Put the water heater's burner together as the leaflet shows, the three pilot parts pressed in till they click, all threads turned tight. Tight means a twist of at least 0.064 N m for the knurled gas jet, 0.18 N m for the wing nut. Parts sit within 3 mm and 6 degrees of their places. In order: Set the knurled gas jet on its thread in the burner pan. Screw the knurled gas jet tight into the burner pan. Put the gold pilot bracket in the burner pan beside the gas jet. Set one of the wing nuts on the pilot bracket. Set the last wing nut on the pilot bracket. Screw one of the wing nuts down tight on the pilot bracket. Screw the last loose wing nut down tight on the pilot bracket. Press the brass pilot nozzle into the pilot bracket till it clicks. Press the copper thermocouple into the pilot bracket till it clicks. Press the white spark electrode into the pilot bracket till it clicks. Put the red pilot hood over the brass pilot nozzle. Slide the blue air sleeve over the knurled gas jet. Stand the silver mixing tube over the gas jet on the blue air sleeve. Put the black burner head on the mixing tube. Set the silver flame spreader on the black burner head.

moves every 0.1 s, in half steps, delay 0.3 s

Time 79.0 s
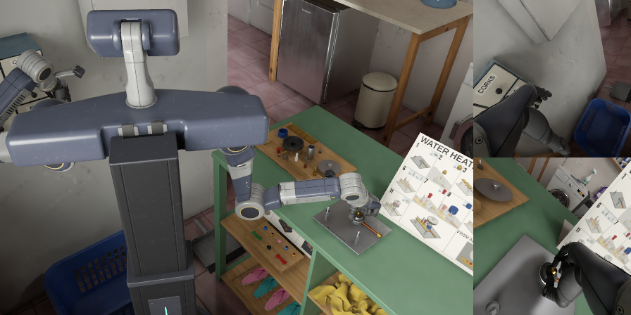C540 R608770498499600499574501568010t518529606i518564608m506544572r490540563l479539556e517741485 L371693536500600500517500401096t515512623i521394624m504394625r487393622l472398604e324680466

R500498500500456500500t499498499i500499499
R500498498500504500500t500501498i501497498m500500499r500500499l500500498
R497500496500548502500t500505498i501495497m500500497r500500497l501500497
R497500496500582500500t501505498i501495497
R497498494500600500500t501506498i501494497m500500497r500500497l501501497
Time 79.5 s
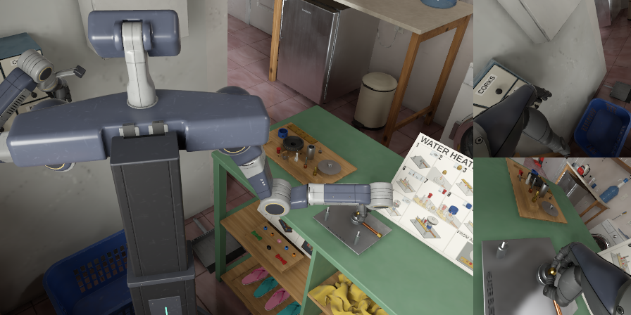C540 R609770499500600500520500598005t518532606i518559608m506543574r490540566l478539560e534735484 L372693536500600500517500401096t515512623i521394624m504394625r487393622l472398604e324680466

R495498495500604500500m500500497r500500497
R495498497500604500500i501493497m500500497l500500498
R495498497500600498500m500500497r500500497l500500498
R495498497500596498500m500500497l500500498
R496500499500594500500
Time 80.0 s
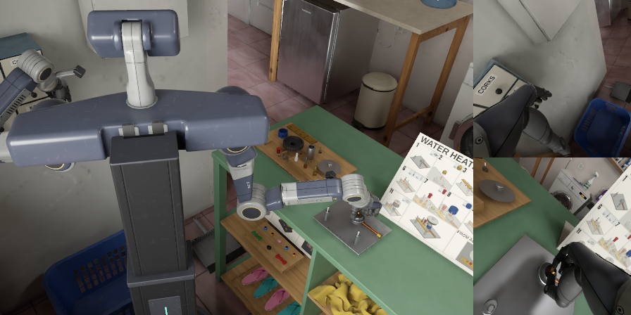C540 R608770498499600500588501547003t518534606i518559608m507543569r490540561l479540555e514742485 L372693536500600500517500401096t515512623i521394624m504394625r487393622l472398604e324680466

R496500499498594500500m500500497r500501497l500501498
R496500499498598500500
R496500499498604500500t500504498i501493497m500501498
R498498500498594498500t500502499i501497499m500501500r500500501
R498498500498572498500t499500500i500501500m500500501l500499501
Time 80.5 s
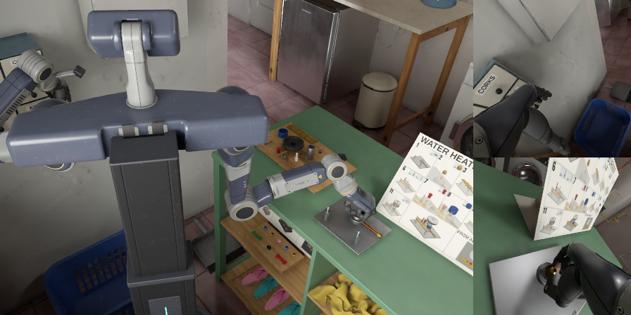C540 R607770498499600501592501461002t518534606i518559608m507543565r490541557l478541552e511742488 L372693536500600500517500401096t515512623i521394624m504394625r487393622l472398604e324680466

R498498498500544500500t501498500i500502500m500499502
R498498498500518502500t501497501i499503500
Rt501496501i499503500
R500498500500500500500t500498500
Ri500502500m500500502r500500502l501500502
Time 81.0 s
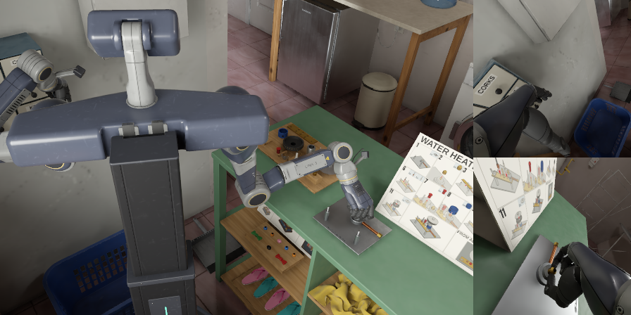C540 R607770498500600500557500418005t518532606i518561608m507543566r490541558l478540553e519738497 L372693536500600500517500401096t515512623i521394624m504394625r487393622l472398604e323680466

Rm500500505r500498503l501499503
R500500498500488500500m500500506r500499506l501498503
R499500496500468500500m500501505l500498503
R499500494500442500500m500501503l500500502
R501500496500418500500m500501502r500500502l500500502
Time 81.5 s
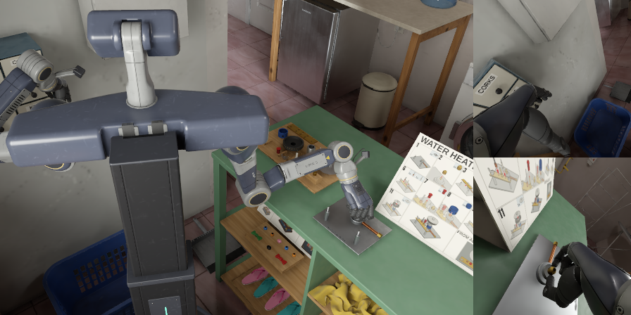C540 R607770499500600500558500418009t518530606i518564608m507543569r490540561l479539555e519738497 L372693536500600500517500401096t515512623i521394624m504394625r487393622l472398604e323680466

R501500496502420500500r500501501
R501500496502436500500t500501500i500499499r500501501l500501502
R502498498500460500500t500505500i501495500
hold
Ri501495500
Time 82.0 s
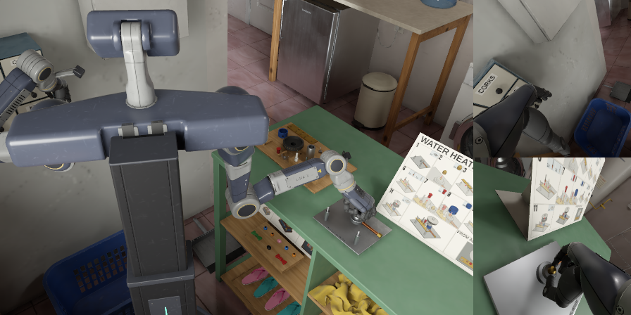C540 R607770498500600500595500470009t518530606i518564608m507544574r491540565l479538559e510742487 L371693536500600500517500401096t515512623i521394624m504394625r487393622l472398604e323680466

R500502498502500500500i500501499
Rt500501498i500495497l500500499
R500500498500500500500t501508495i502489494m500500497r500500497l500500498
Rt502513492i503483491l501500497
Rt502514493i503484491m500500497
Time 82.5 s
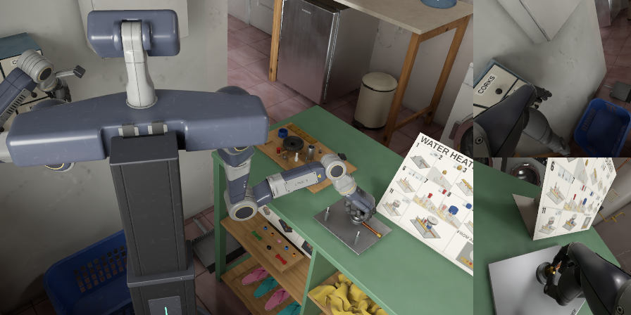C540 R607770498500600500597500477003t518534606i518561608m507544574r490541566l478539560e509742486 L372693536500600500517500401096t515512623i521394624m504394625r487393622l472398604e324680466

Rt502515492i503483490m500500497r500500497l501501498
Rm500500497l501500498
R498500500500506500500m500500497r499500497l500500498
R498500498500516500500m500500497r499500497l500500498
R498502498500528500500
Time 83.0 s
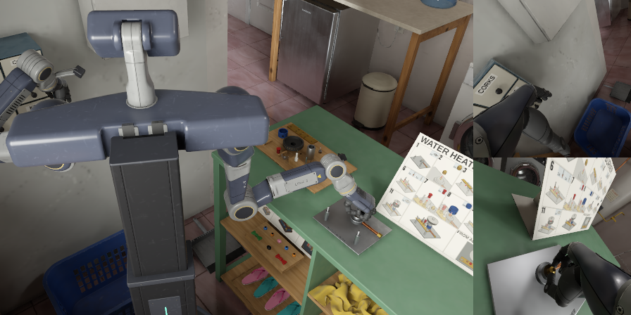C540 R607770498500600500597500477002t518535605i518560608m507544569r491541561l479540556e509742486 L372693536500600500517500401096t515512623i521394624m504394625r487393622l472398604e324680466

R498502498500540500500m500500497r500501497l500501498
R498500498500546502500
R498500498500548502500
R498500500500550500500m500501498r500501499l500501498
R498500500500550500500
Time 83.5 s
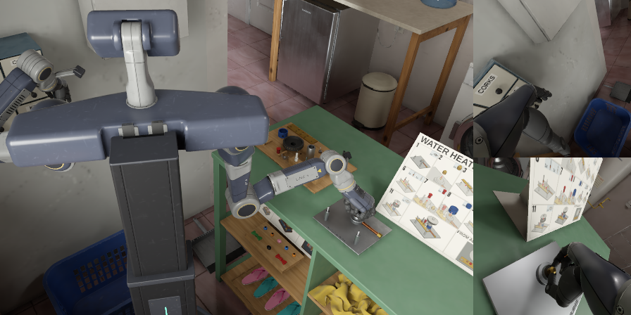C540 R607770498500600500587500450001t516535605i518559608m507544565r490541558l478541553e512742489 L372693536500600500517500401096t515512623i521394624m504394625r487393622l472398604e324680466

R498500500500548500500
R498500500500548500500r500501499
R498500500500542502500
R498500500500534502500
R498500500500522500500
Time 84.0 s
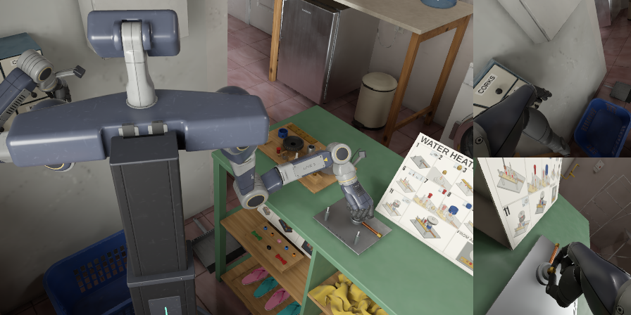C540 R607770498501600500560500420002t515535605i518559608m507545563r490542557l478542551e517739495 L372693536500600500517500401096t515512623i521394624m504394625r487393622l472398604e324680466

hold
hold
Rt504511495i502488494
Rt501503499i501496499
Rt500499500i500501500
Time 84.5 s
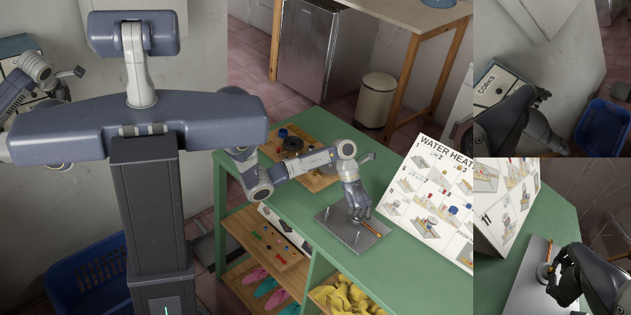C540 R606770498500600500541500409002t515536605i518559608m507545563r490543556l478542551e521737500 L372693536500600500517500401096t515512623i521394624m504394625r487393622l472398604e323680466

R500500500t500497501i500502500
Rt500496500i500504499
Rt500496501
Rt500498500
Ri499501500m500500501
R500498498500496500500t501499500m500499505r500498503l500499501
R499498496500480500500t502499500m500498507r500498506l501498505
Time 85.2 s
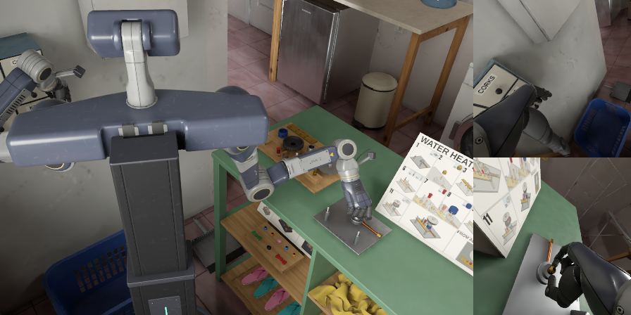C540 R606770499500600500542500409008t515531606i518563607m507545563r490543556l478542551e522736501 L372693536500600500517500401096t515512623i521394624m504394625r487393622l472398604e323680466

R501500496500460500500m500498508r500499505l500498504
R501502496500436500500t502499500m500500506r500500503l501498504
R501500496500424500500m500500504r500500502l501498503
R501498496500434500500r500500502l501499503
R502498498502454500500t500505500i500496500m499500502r500500504l500501503
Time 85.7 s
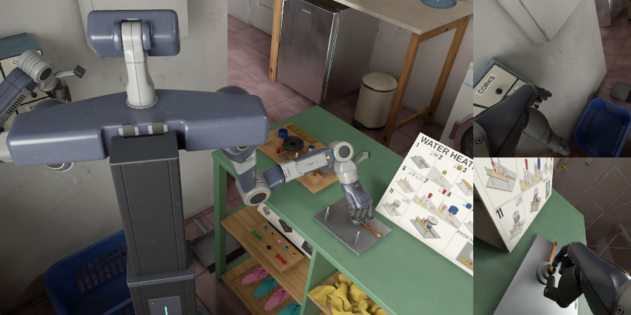C540 R607771498500600500566500425008t517530606i518564607m507543572r490541561l478539555e516739495 L372693536500600500517500401096t515512623i521394624m504394625r487393622l472398604e323680466

R500500498502476500500
Ri500495500
Ri500501500l500500501
R500500498500500500500t500499500i500499500
Rt501503498i501493497m500500498r500500499l500500499
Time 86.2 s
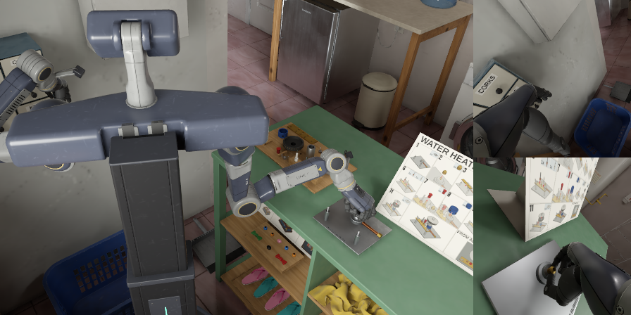C540 R607770498500600500589500454003t517534606i518562608m506543574r490541566l479539559e511742489 L372693536500600500517500401096t515512623i521394624m504394625r487393622l472398604e323680466

Rt502510494i503486493m501500497r500500497l501500497
Rt502515491i503483490
Rm500500497r500500497l501501497
Rt501515492i502483490m500500497r500500497
R501500504500502500500m500500497l500500498
R501500504500514500500m500500497r500500497l500500498
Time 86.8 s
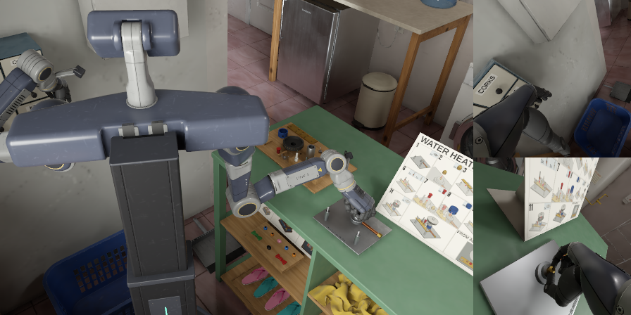C540 R607770497500600500589500454002t519535605i521560608m507543572r490541563l479539557e511742489 L372693536500600500517500401096t515512623i521394624m504394625r487393622l472398604e324680466

R498500500500526500500m500500497l500500498
R498500500500542500500m500500497r500500497l500501498
R498500500500554502500
R498500500500558502500t505515491m500501497r499501498l500501498
R498500500500556500500e536484531
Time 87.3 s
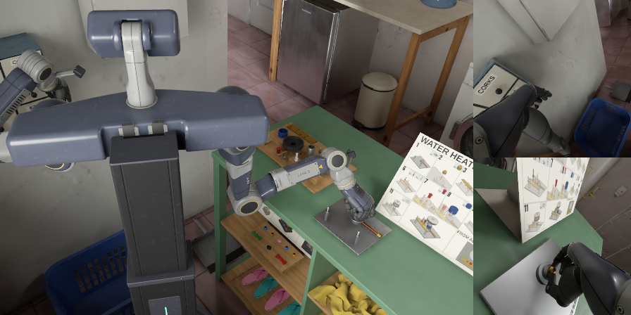C540 R607770498500600500578500438001t515536605i518560608m506543566r491541559l479540553e513741492 L372693536500600500517500401096t515512623i521394624m504394625r487393622l472398604e324680466

R498500500500546500500
R498500502500532500500m500501499r500501499l500501499
R500500502500518500500
hold
hold
